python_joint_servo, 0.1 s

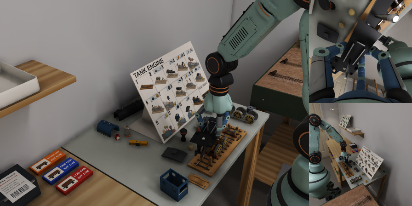R joints 30 -1 137 10 36 155, 248 -147 123, 1 2 -100, -97 23 0, 35, tips 0 -44 147, 11 11 147, -13 12 148. Torso joints 243. Base. Camera 212 699 744, 24 -82 -52, -96 -26 -3
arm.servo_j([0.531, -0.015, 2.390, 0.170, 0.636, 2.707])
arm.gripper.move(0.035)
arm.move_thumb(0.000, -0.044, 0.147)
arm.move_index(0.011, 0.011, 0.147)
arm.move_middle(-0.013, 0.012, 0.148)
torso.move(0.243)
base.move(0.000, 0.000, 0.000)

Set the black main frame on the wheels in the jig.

arm.servo_j([0.618, -0.023, 2.416, 0.178, 0.631, 2.734])
arm.gripper.move(0.020)
arm.move_thumb(0.000, -0.032, 0.145)
arm.move_index(0.010, 0.005, 0.146)
arm.move_middle(-0.012, 0.005, 0.147)
